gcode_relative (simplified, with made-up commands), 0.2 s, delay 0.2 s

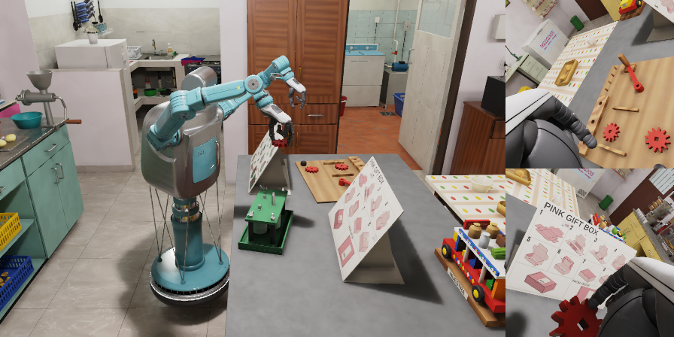R 658 -223 343, 1 1 -100, 100 -10 1, 31, tips 15 15 124, 15 78 125, 7 45 63. L 488 333 316, -1 0 -100, -100 0 1, 15, tips 15 -25 124, 15 -68 125, 6 -44 74. Base. Camera 1240 -1494 854, -44 80 -41, 88 48 -1

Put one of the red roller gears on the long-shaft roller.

T1 G91 G1 X0.0 Y0.0 Z0.0 A0.0 B0.0 C0.0 S15.7
M100 (base) -3.2 14.0 -2.6
